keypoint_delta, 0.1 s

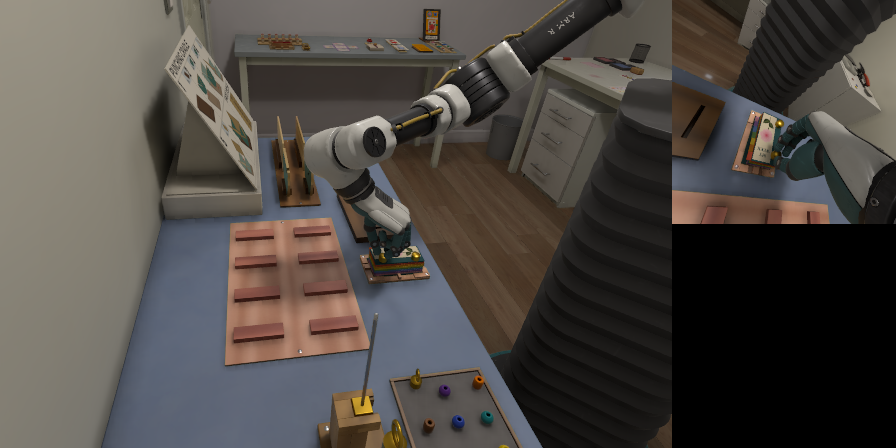R 115 483 623, 0 100 1, 100 0 -8, 4, tips 15 37 125, 23 56 125, 6 56 125, -10 40 66, -21 39 59. Base. Camera 1310, 3 57 82, 100 -5 0

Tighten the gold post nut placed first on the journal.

R501507500494501500503501498t500500500i500500500m500500500r500500500l500500500 B500500500
